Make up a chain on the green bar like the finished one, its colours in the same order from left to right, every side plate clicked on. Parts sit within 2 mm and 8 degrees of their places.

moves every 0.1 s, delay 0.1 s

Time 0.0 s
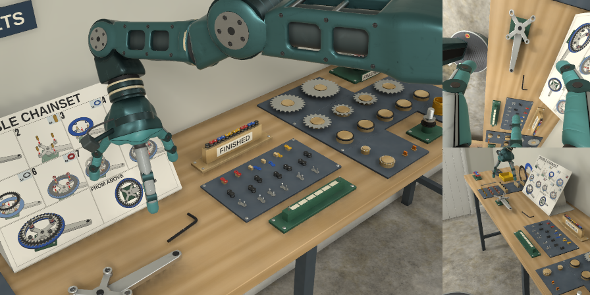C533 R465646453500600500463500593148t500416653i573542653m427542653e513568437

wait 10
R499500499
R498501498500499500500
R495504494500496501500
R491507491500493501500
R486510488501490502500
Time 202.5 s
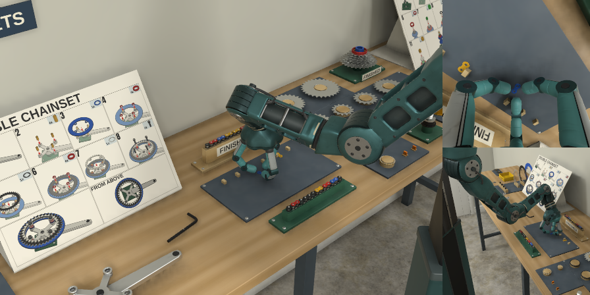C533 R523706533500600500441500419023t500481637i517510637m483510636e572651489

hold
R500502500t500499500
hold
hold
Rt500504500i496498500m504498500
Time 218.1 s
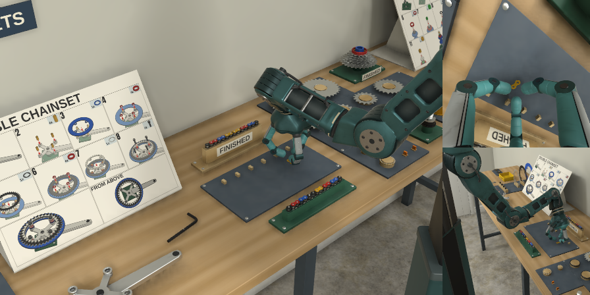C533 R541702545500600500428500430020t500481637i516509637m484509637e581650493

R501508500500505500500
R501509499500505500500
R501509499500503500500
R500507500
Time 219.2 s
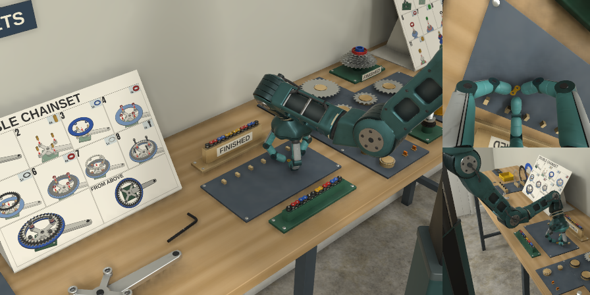C533 R542706545500600500424500435020t500482636i516509636m484509636e581650494

Rt500505500
Rt500504500i496498500m504498500
Rt500499500i496498500m500500501
Rt500500499i498499499m502499499
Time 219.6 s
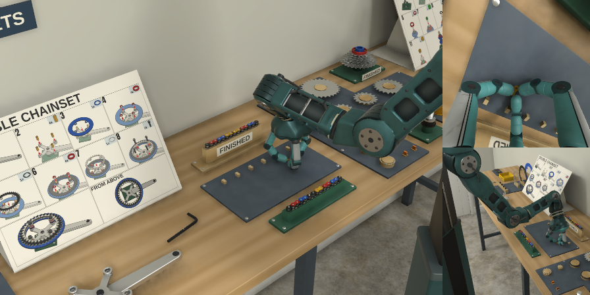C533 R542706545500600500424500435011t500486637i512507637m488507636e581650494

Rm502499498
Rt500502500i499500499m503498499
Rt500502500
Rm501499500
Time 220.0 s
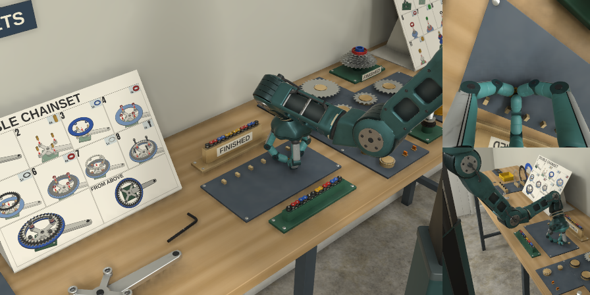C533 R541707545500600500424500435008t500487635i510506635m489506635e581650494

hold
Rt500501500
Rt500500499m500500499
Rt500499500i501501500m499501500
Rt500498500i502501500m498501500
Rt500497500i503502500m497502500
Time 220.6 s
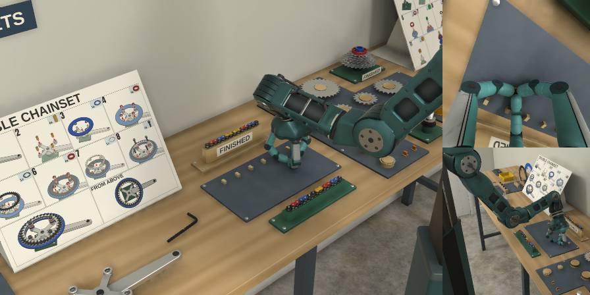C533 R542707545500600500424500435008t500487635i510506635m489506635e581650494

Rt500496500i504502500
Rt500493501i507504501m494504501
Rt500493501i507504501m494504501
Rt500494502i507504502m494504502
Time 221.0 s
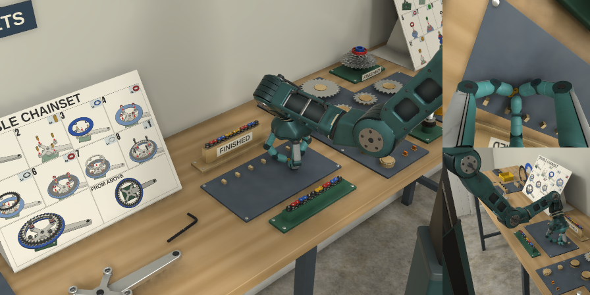C533 R542707545500600500424500435015t500483635i513508635m487508635e581650494

Rt500495502m495503502
R500500500
R500498500t500500501i501501501m499501501
R502495500500501500500t500503499i499499499m502499499
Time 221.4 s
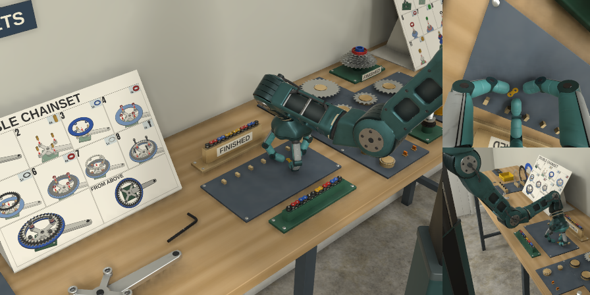C533 R542707545500600500424500435028t500478636i519511636m481511636e581650494

R504490501500502500500t500504499i498499499
R507489500500503500500i498499499
R510492500500503500500t500500501i499499501m501499501
R509496500500502500500t500500499i499499500m501499500
